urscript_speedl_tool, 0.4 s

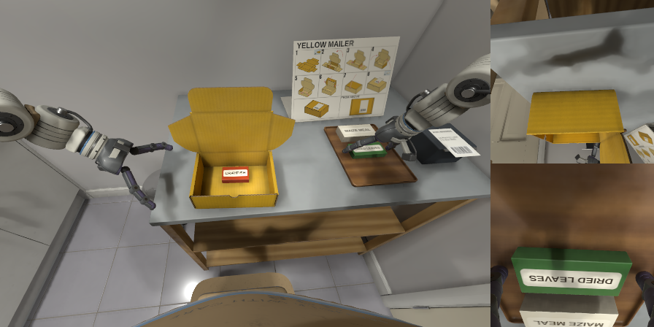R 404 459 422, -3 94 34, -100 0 -9, 126, tips 0 -75 146, 0 74 146. L -217 418 290, 71 71 1, -2 1 100, 126, tips 0 93 133, 0 -93 134. Base. Head -5 52. Camera 1303, 0 79 62, 100 0 0

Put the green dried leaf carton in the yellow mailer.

speedl(in_tool([0.000, -0.001, 0.000, 0.00, 0.00, 0.00]), a=5) # right
rq_move(40) # right
set_thumb([0.000, 0.030, 0.000]) # right
set_index([0.000, -0.032, 0.004]) # right
speedl(in_tool([0.000, 0.000, 0.000, 0.00, 0.00, 0.00]), a=5) # left
rq_move(0) # left
set_thumb([0.000, 0.000, 0.000]) # left
set_index([0.000, 0.000, 0.000]) # left
set_base([0.000, 0.000, 0.000])
set_head([0.00, 0.00])
